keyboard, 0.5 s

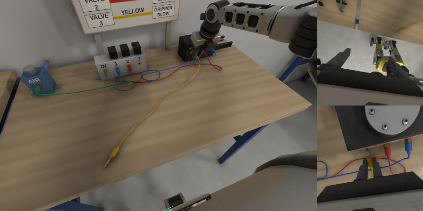R 176 379 598, -10 96 28, 94 0 35, 14. L -315 83 -21, 0 100 0, 94 0 34, 110. Base. Head -20 52. Camera 434, 0 78 62, 100 0 0

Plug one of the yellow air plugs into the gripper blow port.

R> a8 w21 x14
